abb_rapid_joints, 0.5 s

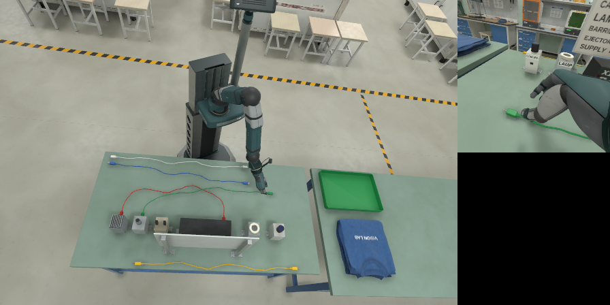R joints -1 39 121 -28 47, 623 42 897, 31 45 -84, 82 -58 0, 17, tips 16 24 125, 15 70 125, 6 43 74. Torso joints 660. Base. Camera 919 -593 2248, -39 35 -85, 48 87 14
MoveAbsJ [-0.7,38.9,121.0,-27.7,47.2], vmax, fine, tool0;
g_MoveTo 17.5;
Set_thumb [15.6,24.0,124.6];
Set_index [15.3,69.7,125.5];
Set_middle [6.3,43.4,74.0];
Set_torso [659.8];
Set_base [0.0,0.0,0.0];

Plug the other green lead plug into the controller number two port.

MoveAbsJ [-4.1,48.7,115.5,-33.4,50.1], vmax, fine, tool0;
g_MoveTo 17.6;
Set_thumb [16.1,24.4,124.4];
Set_index [15.3,69.6,125.6];
Set_middle [6.2,43.4,74.0];
